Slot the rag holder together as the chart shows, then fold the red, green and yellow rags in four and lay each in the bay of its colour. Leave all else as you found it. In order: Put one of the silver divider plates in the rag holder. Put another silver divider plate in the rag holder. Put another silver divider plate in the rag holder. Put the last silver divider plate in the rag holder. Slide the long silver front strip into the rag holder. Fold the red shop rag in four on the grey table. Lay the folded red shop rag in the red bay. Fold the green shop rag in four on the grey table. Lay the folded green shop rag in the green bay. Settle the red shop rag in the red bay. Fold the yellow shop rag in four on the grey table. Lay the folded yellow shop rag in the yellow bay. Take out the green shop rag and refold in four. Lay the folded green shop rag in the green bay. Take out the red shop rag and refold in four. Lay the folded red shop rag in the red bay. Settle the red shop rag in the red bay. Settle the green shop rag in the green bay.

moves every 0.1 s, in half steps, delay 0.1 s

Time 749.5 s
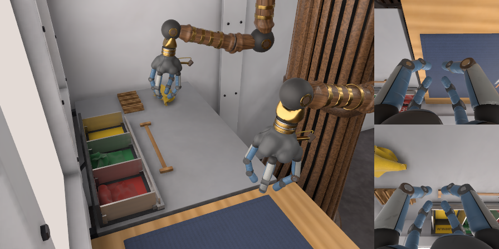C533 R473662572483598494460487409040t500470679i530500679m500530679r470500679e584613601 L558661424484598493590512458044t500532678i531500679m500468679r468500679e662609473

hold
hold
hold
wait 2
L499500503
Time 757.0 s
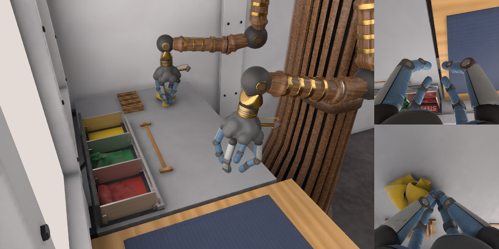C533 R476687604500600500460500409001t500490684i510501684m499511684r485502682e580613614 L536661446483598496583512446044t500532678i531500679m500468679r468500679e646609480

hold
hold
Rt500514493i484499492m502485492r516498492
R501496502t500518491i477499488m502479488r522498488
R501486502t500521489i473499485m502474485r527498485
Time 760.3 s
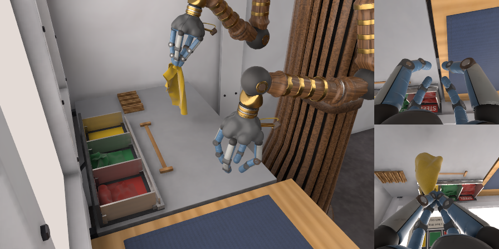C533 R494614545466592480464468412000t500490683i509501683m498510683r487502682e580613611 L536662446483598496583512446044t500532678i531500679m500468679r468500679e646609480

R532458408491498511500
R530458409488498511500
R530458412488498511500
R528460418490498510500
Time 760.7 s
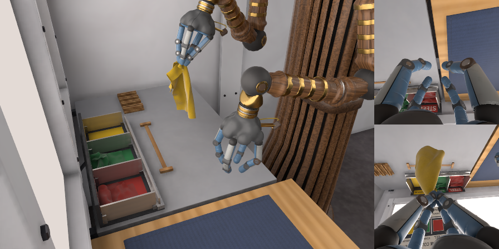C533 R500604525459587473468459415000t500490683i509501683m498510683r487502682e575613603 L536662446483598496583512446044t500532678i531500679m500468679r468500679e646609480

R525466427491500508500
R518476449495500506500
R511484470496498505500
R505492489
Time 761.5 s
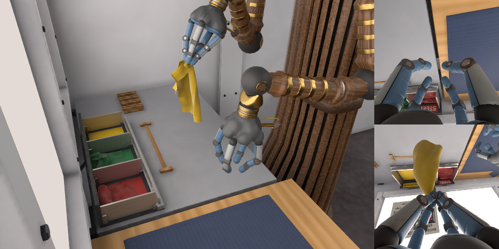C533 R505597509454583469471452417000t500490683i509501683m498510683r487502682e571613597 L536662446483598496583512446044t500532678i531500679m500468679r468500679e646609480

hold
hold
R502498506
hold
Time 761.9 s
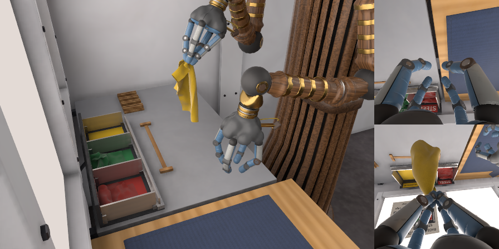C533 R505597509454583468471452417000t500490683i509501683m498510683r487502682e571613597 L536662446483598496583512446044t500532678i531500679m500468679r468500679e646609480

hold
hold
hold
hold
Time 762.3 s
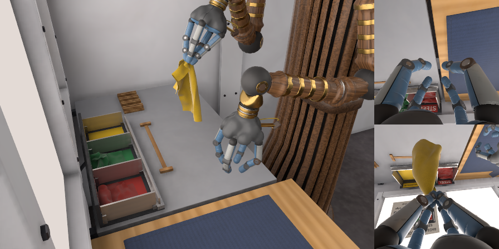C533 R505597509454583468471452417000t500490683i509501683m498510683r487502682e571613597 L536662446483598496583512446044t500532678i531500679m500468679r468500679e646609480

hold
hold
hold
hold
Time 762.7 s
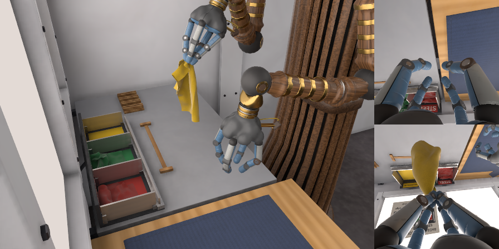C533 R505597509454583469471452417000t500490683i509501683m498510683r487502682e571613597 L536662446483598496583512446044t500532678i531500679m500468679r468500679e646609480

hold
hold
hold
hold
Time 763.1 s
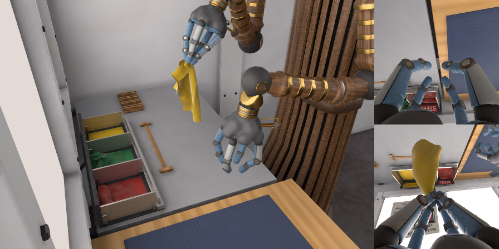C533 R505597509454583469471452417000t500490683i509501683m498510683r487502682e571613597 L536662446483598496583512446044t500532678i531500679m500468679r468500679e646609480

hold
hold
hold
hold
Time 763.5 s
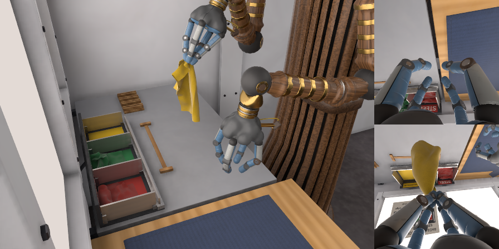C533 R505597509454583469471452417000t500490683i509501683m498510683r487502682e571613597 L536662446483598496583512446044t500532678i531500679m500468679r468500679e646609480

hold
hold
hold
hold
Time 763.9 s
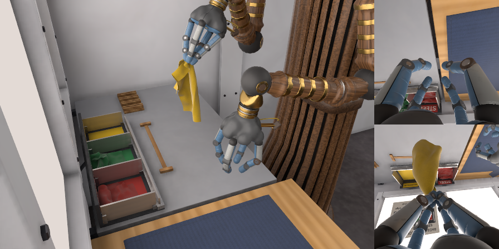C533 R505597509454583469471452417000t500490683i509501683m498510683r487502682e571613597 L536662446483598496583512446044t500532678i531500679m500468679r468500679e646609480

hold
hold
hold
hold
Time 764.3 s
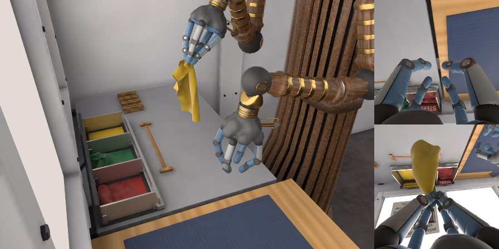C533 R505597509454583469471452417000t500490683i509501683m498510683r487502682e571613597 L536662446483598496583512446044t500532678i531500679m500468679r468500679e646609480

hold
hold
hold
hold
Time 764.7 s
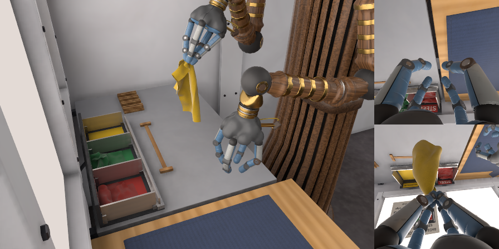C533 R505597509454583469471452417000t500490683i509501683m498510683r487502682e571613597 L536662446483598496583512446044t500532678i531500679m500468679r468500679e646609480

hold
hold
hold
hold
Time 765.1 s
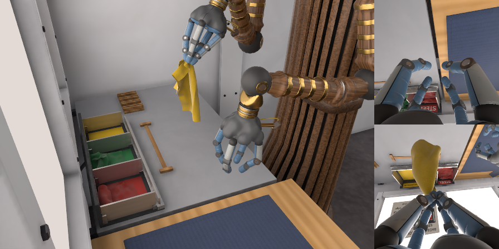C533 R505597509454583469471452417000t500490683i509501683m498510683r487502682e571613597 L536662446483598496583512446044t500532678i531500679m500468679r468500679e646609480

hold
hold
hold
hold
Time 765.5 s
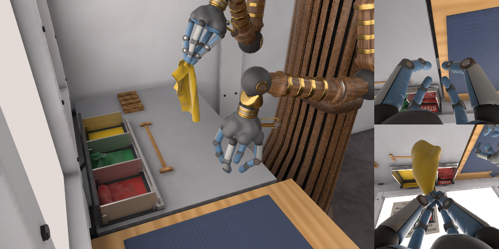C533 R505597509454583469471452417000t500490683i509501683m498510683r487502682e571613597 L536662446483598496583512446044t500532678i531500679m500468679r468500679e646609480

hold
hold
R502500503
R501508512
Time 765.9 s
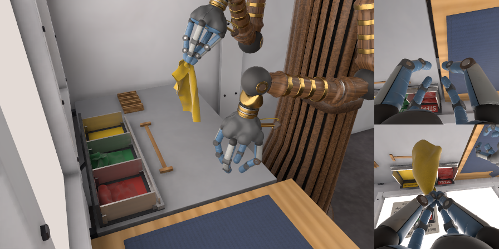C533 R505597509454583469471452417000t500490683i509501683m498510683r487502682e571613597 L536662446483598496583512446044t500532678i531500679m500468679r468500679e646609480

R500520524501500497500
R496534544
R491546562501500497500
R489558576501500494500
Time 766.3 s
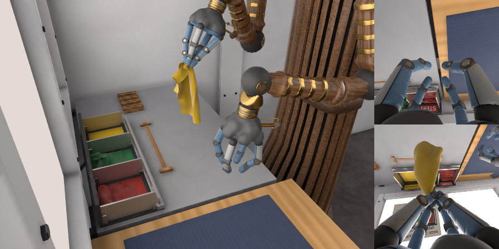C533 R504603516455584469470453417000t500490683i509501683m498510683r487502682e578613606 L536662446483598496583512446044t500532678i531500679m500468679r468500679e646609480

R486564582503500493500
R485570581503500493500
R485572578503500491500
R486574575505500489500
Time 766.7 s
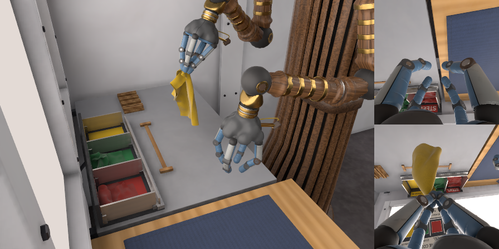C533 R500618533460587470468457416000t500490683i509501683m498510683r487502682e590612619 L536661446483598496583512446044t500532678i531500679m500468679r468500679e646609480

R485578571505500489500e533492538
R487580569505498489500
R489580568504498488500
R487580567505500487500
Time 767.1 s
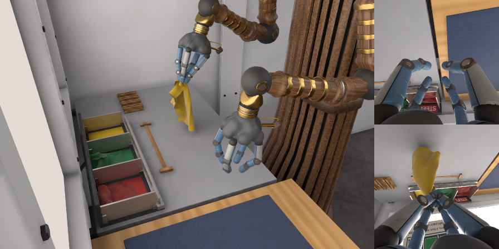C533 R497636548468591473466462414000t500490683i509501683m498510683r487502682e597611626 L536662446483598496583512446044t500532678i531500679m500468679r468500679e646609480

R487580567507500488500
R486580568505500489500
R487580567505500487500
R487580567505500487500
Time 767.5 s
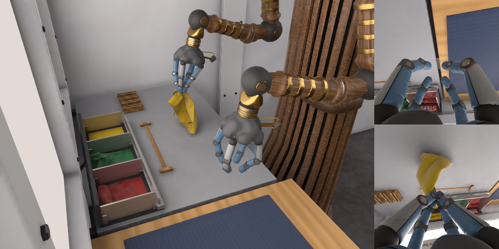C533 R494654563477595476462469413000t500490683i509501683m499510683r487502682e599610627 L536662446483598496583512446044t500532678i531500679m500468679r468500679e646609480

R487580567507500488500
R487578569507500488500
R485576571509500489500
R486572572513500491500
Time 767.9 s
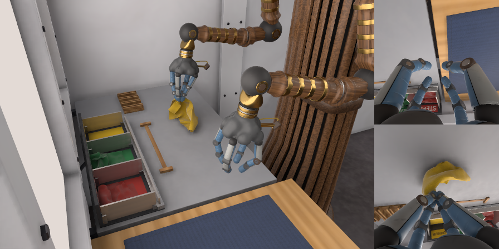C533 R491672578487597481460477411000t500491683i509501683m499510683r487503682e597611626 L536661446483598496583512446044t500532678i531500679m500468679r468500679e646609480

R486568575516500491500
R487558569519500492500
R488546561518500495500
R493530543514500495500
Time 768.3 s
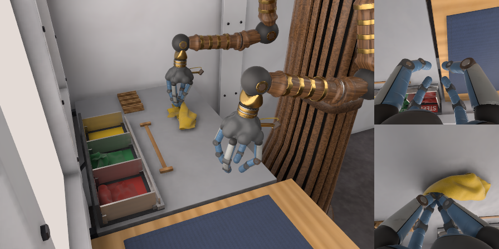C533 R488687593494600492459490409000t500491683i509501683m499510683r487503682e593612624 L536661446483598496583512446044t500532678i531500679m500468679r468500679e646609480

R496516527511500498500
R499506513
R502502503
Rt500520489
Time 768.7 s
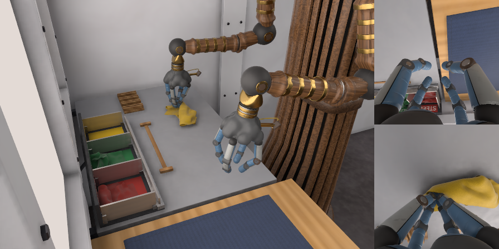C533 R487690598496600498459496409000t500491683i509501683m499510683r487503682e591612623 L536661446483598496583512446044t500532678i531500679m500468679r468500679e646609480

hold
Rt500522488i470499483m501472483r529497483
R504490502t500523487i468499482m501470481r530497481
R509476503
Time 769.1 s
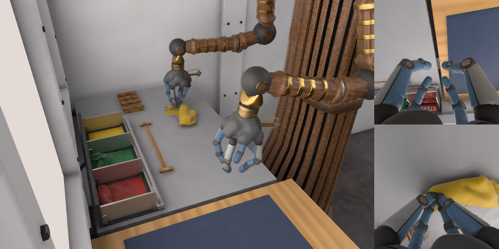C533 R487690598495600498459496409000t500491683i509501683m498510683r487503682e592612623 L536662446483598496583512446044t500532678i531500679m500468679r468500679e646609480

R515454504498500501500i468499481r531497480
R522440504
R536456507499500503500
R547488509t500523486
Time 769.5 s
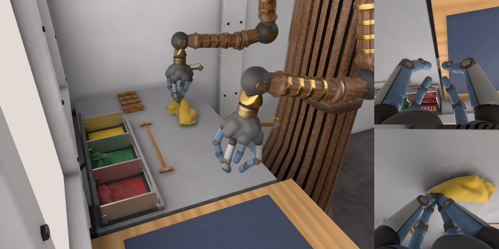C533 R491680599494600498459495409000t500491683i508501683m498510683r487503682e597610627 L536661446483598496583512446044t500532678i531500679m500468679r468500679e646609480

R550522509
R542542508
R531540506
R519526504t500523487i469499482r530497481
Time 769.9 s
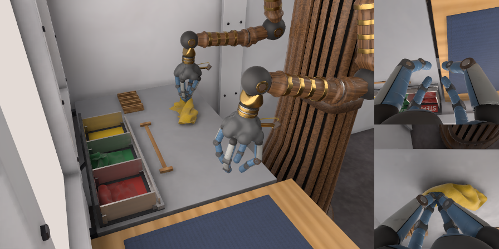C533 R500685601494600498459496409000t500491682i508501683m498510683r487503682e605608631 L536661446483598496583512446044t500532678i531500679m500468679r468500679e646609480

R510512500t500511492i480499488m502482487r519497486
Rt500495496i503499496m502503494r496497497
Rt500482497i520499496m502517497r482497499
Rt500482498i521499496m502520500r481498499
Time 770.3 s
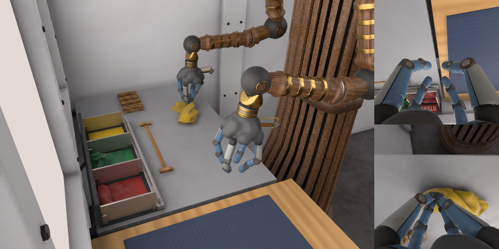C533 R502688601494600498459495409005t500487681i509500683m498512680r485501680e606608632 L536662446483598496583512446044t500532678i531500679m500468679r468500679e646609480

Rt500484498i517500498m501516500r485500499
Rt500493499i511500500m500508500r495500499
Rt500498500
R501498502
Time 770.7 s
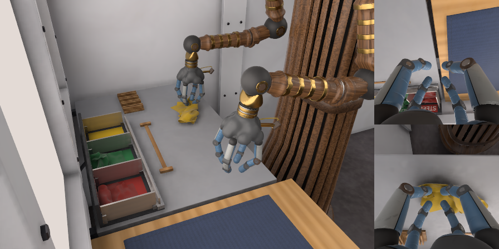C533 R502688601494600498459495409040t500470678i528500679m500529679r469500679e606608632 L536661446483598496583512446044t500532678i531500679m500468679r468500679e646609480

R501488502
R500474500
R497452499500502500500
R492436496500506500500
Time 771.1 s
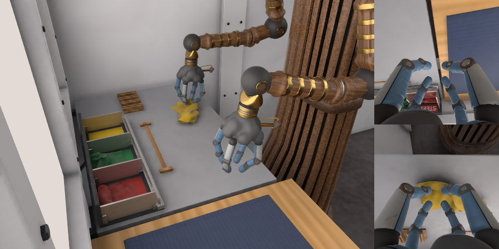C533 R502684601494600498459495409040t500470679i530500679m500530679r470500679e606608631 L536661446483598496583512446044t500532678i531500679m500468679r468500679e646609480

R480440489499514498500
R470454481499524496500
R466476475501530494500
R465494473501534497500
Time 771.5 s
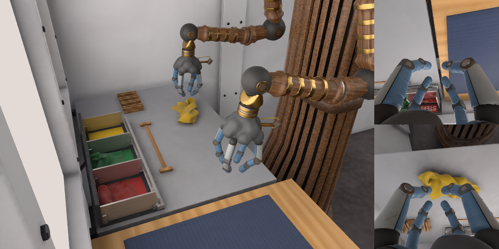C533 R497672598495600498447495415040t500470679i530500679m500530679r470500679e599610626 L536661446483598496583512446044t500532678i531500679m500468679r468500679e646609480

R466502475501534497500
R467502477499532496500
R467504477499532496500
R467504477501534497500
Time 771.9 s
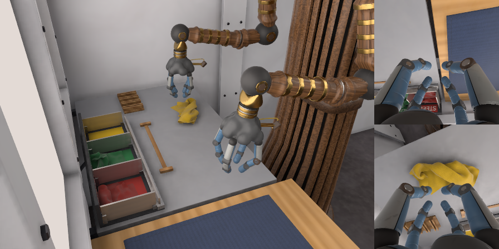C533 R489673592498600499427498432040t500470679i530500679m500530679r470500679e590612619 L536661446483598496583512446044t500532678i531500679m500468679r468500679e646609480

R466506475501534497500
R467512477501530497500
R469530480501522497500
R475546485500516500500
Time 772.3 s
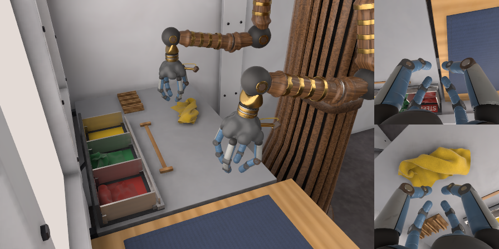C533 R482676587500600500413500451040t500470679i530500679m500530679r470500679e581613613 L536662446483598496583512446044t500532678i531500679m500468679r468500679e646609480

R484542491
R493528497
R498512501
hold
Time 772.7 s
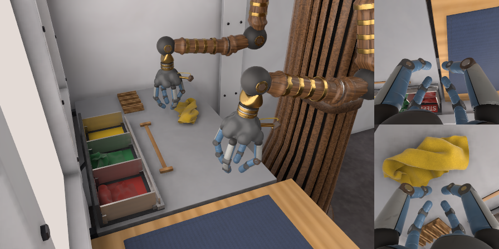C533 R478684585500600500410501455040t500470679i530500679m500530679r470500679e579613612 L536662446483598496583512446044t500532678i531500679m500468679r468500679e646609480

R501500502
hold
hold
hold
hold
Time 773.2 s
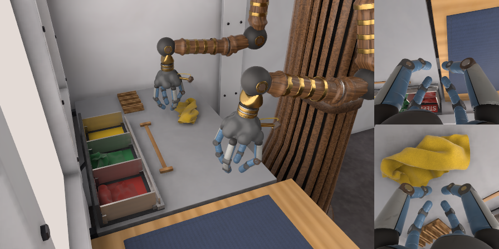C533 R478684585500600500411500455040t500470679i530500679m500530679r470500679e579613612 L536662446483598496583512446044t500532678i531500679m500468679r468500679e646609480

R502500499
hold
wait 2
R503498505500496500500t500501499i499500499m500498499r501500499
R504496509499490503500t500505498i493500497m500492497r507500497
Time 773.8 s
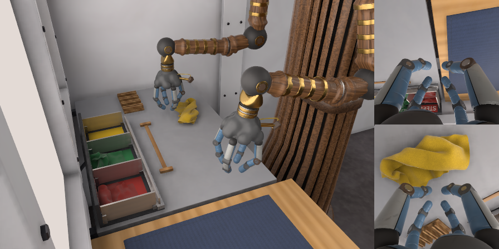C533 R478684585500600500411500455040t500470679i530500679m500530679r470500679e579613612 L536662446483598496583512446044t500532678i531500679m500468679r468500679e646609480

R507494517501482504500t500502500i499500500m500498500r502500500
R509494523502474506500t500502499i497500499m500496498r503500499
R511494527500468507500t500507497i490500496m500490495r510500496
R512494528500466507500t500501500i501500500m500499500r500500501
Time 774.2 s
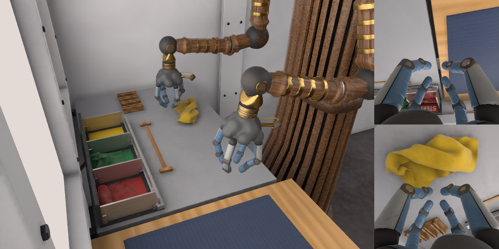C533 R479683588497600500419497441032t500473678i526500677m500525677r474500677e583613615 L536662446483598496583512446044t500532678i531500679m500468679r468500679e646609480

R509494528501468509500t500504499i495500498m500495498r505500498
R508496526500472507500t500496503i506500504m500507504r494500504
R505496518499478506500i504500503m500506503r496500502
R506496513501486504500
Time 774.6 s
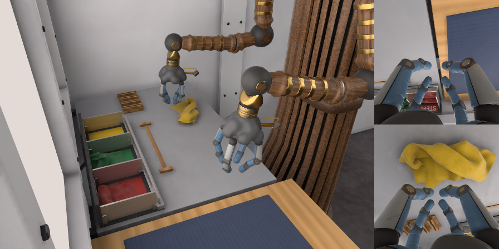C533 R481682594491600499435493424028t500475678i524500677m500523677r476500677e589613619 L536661446483598496583512446044t500532678i531500679m500468679r468500679e646609480

hold
Rt500499500
hold
R501500502
hold
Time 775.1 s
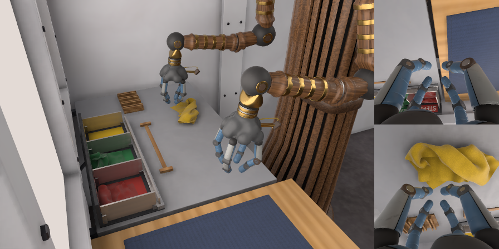C533 R481682595490599499438493422034t500473679i527500679m500527679r473500679e590612619 L536662446483598496583512446044t500532678i531500679m500468679r468500679e646609480

hold
R499508506
R498518508
R498530508
R502538506
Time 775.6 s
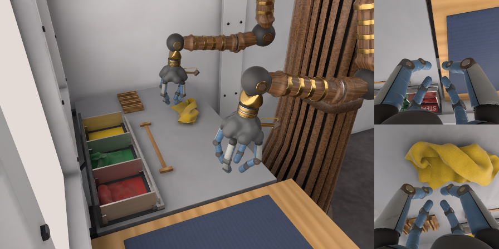C533 R481685596490599499438493422035t500473679i527500679m500527679r473500679e589613619 L536661446483598496583512446044t500532678i531500679m500468679r468500679e646609480

R502534503
R503526501t500503500i497500500m500497500r503500500
Rt500505500i495500500m500495500r505500500
R503502501t500505500m500495500
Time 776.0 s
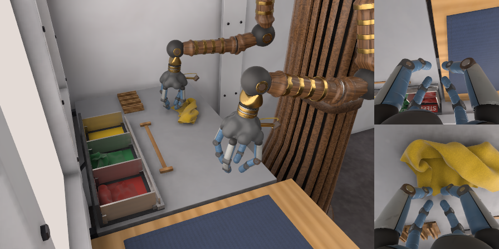C533 R481692597490600499438493422032t500475679i526500679m500526679r474500679e589613619 L536661446483598496583512446044t500532678i531500679m500468679r468500679e646609480

R506502501t500505500i495500500m500494500r505500500
R507500503t500505500i495500500m500494500r505500500
R507500503t500505500i495500500m500494500r505500500
R508500502t500505500i495500500m500494500r505500500
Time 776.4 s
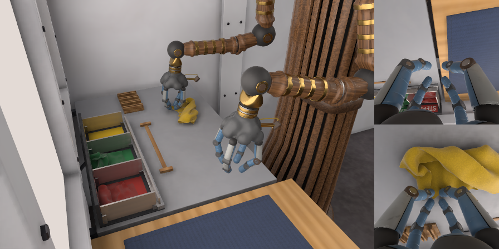C533 R482692597490599499438493422018t500481679i520500679m500519679r480500679e590612619 L536662446483598496583512446044t500532678i531500679m500468679r468500679e646609480

R507500500t500505500i495500500m500494500r506500500
R506500501t500505500i495500500m500494499
R506500501t500505500i495499500m500493499r506500499
R507500503t500505500i495499500m500494499r506500499
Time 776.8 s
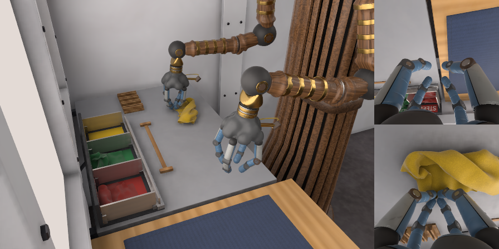C533 R483692597490599499438493422006t500487679i514501679m500513679r485500679e591612620 L536661446483598496583512446044t500532678i531500679m500468679r468500679e646609480

Rt500505500i495500500m500494500r506500500
Rt500506499i494500499m500492501r507500499
R503502501t500507499i493500500m500491500r509500500
Rt500508500i491500500m500490498r510500499
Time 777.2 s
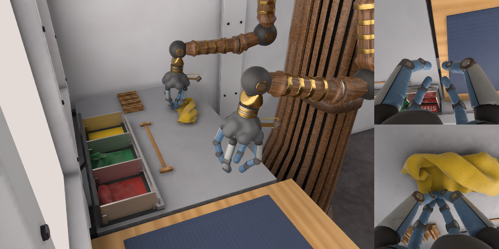C533 R483691597490599499438493422000t500491680i512500681m499510683r487500681e592612620 L536661446483598496583512446044t500532678i531500679m500468679r468500679e646609480

Ri490500499r511500497
Rt500508496i490500496m501488495r513500495
Rt500511494i486499494m501484493r517500493
hold
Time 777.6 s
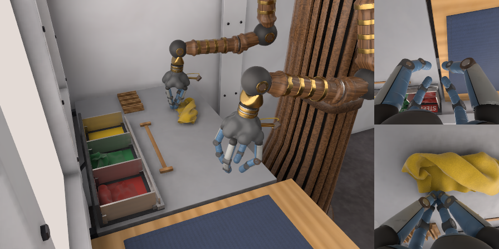C533 R483691597490599499438493422000t500491683i510501683m499510684r488500684e592612620 L536662446483598496583512446044t500532678i531500679m500468679r468500679e646609480

Rt500512494i485499493m501483492r517500492
Rt500516491i480500489m501477488r523500488
R501506502t500520488i474500485m501471484r529500484
R501498502m501471484r529501484
R501486502t500520489
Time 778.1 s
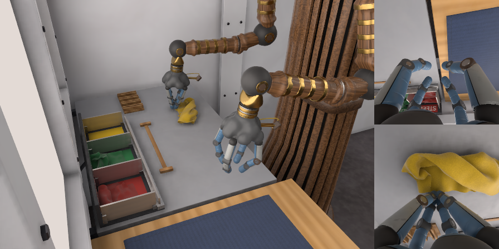C533 R483691597490599499438493422000t500491682i509501683m499510684r489499684e592612620 L536662446483598496583512446044t500532678i531500679m500468679r468500679e646609480

R501466502
R503448501
R503452501i473500485
R501464502
